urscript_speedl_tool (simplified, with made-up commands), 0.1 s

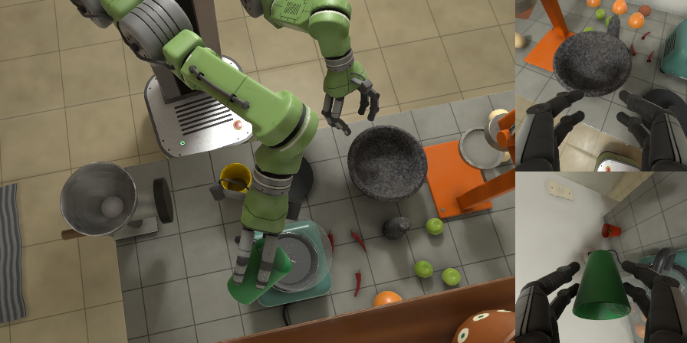R -8 748 53, -19 65 -73, 8 75 65, 60, tips 18 -38 147, 18 38 146, -18 39 146, -18 -39 147. L 227 954 398, 33 79 -52, -84 0 -54, 50, tips 18 33 147, 18 -33 147, -18 -33 147, -18 33 146. Camera 2043, 0 96 27, 100 0 0

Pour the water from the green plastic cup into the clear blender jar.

right: speedl(in_tool([-0.004, 0.000, -0.009, 0.31, 0.18, -0.19]), a=5)
right: rq_move(135)
right: set_thumb([0.000, 0.000, 0.000])
right: set_index([0.000, 0.000, 0.000])
right: set_middle([0.000, 0.000, 0.000])
right: set_ring([0.000, 0.000, 0.000])
left: speedl(in_tool([0.000, 0.000, 0.000, 0.00, 0.00, 0.00]), a=5)
left: rq_move(154)
left: set_thumb([0.000, 0.000, 0.000])
left: set_index([0.000, 0.000, 0.000])
left: set_middle([0.000, 0.000, 0.000])
left: set_ring([0.000, 0.000, 0.000])
